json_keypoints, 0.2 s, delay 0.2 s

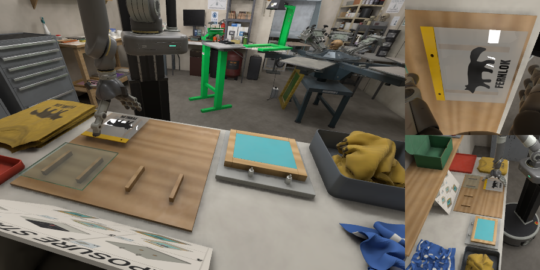R 318 -197 51, 2 -1 -100, -79 61 -3, 152, tips 0 -119 156, 30 117 161, 0 118 160, -30 118 160. Base. Camera 1049 -157 435, -75 36 -56, 40 91 4
{"arm": {"points": [315.3, -195.2, 170.8, 386.7, -249.0, 53.2, 249.8, -144.5, 48.5], "thumb": [0.0, -119.3, 156.1], "index": [30.3, 117.3, 160.7], "middle": [0.0, 118.3, 160.1], "ring": [-30.3, 118.2, 160.2]}, "base": [0.0, 0.0, 0.000]}

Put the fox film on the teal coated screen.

{"arm": {"points": [315.3, -195.0, 143.2, 386.5, -249.8, 25.9, 249.5, -145.3, 20.6], "thumb": [0.0, -119.1, 156.4], "index": [30.3, 117.8, 160.6], "middle": [0.0, 118.5, 160.4], "ring": [-30.3, 118.1, 160.7]}}
